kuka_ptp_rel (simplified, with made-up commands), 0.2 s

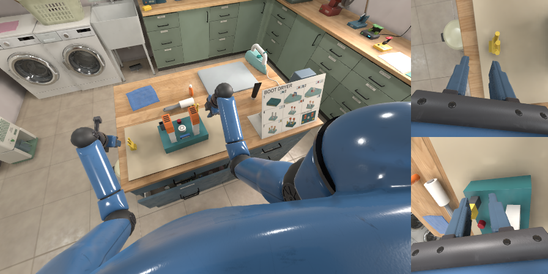R joints 8 21 96 11 -97 -92, 622 -250 1046, 37 14 -92, -93 7 -36, 31. L joints 6 16 103 4 -94 154, 605 257 1047, 43 -3 -90, -32 -94 -13, 35. Torso joints 798. Base. Camera 95 -25 1710, 49 -19 -85, -36 -93 0

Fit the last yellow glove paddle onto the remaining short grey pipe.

R: PTP_REL {A1 -1.94, A2 -5.62, A3 6.33, A4 -6.08, A5 4.56, A6 2.18}
L: PTP_REL {A1 -2.19, A2 -0.34, A3 -2.30, A4 0.77, A5 4.77, A6 8.98}
